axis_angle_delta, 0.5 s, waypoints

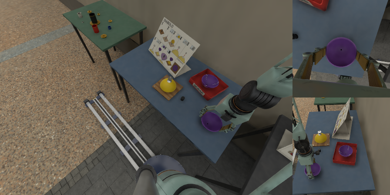R 471 130 63, 0 0 -100, 3 -100 0, 125. Camera 25 258 758, 33 35 -88, 73 -68 0

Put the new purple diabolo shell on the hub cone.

position: 0.2 1.8 13.5; gripper: 11.3
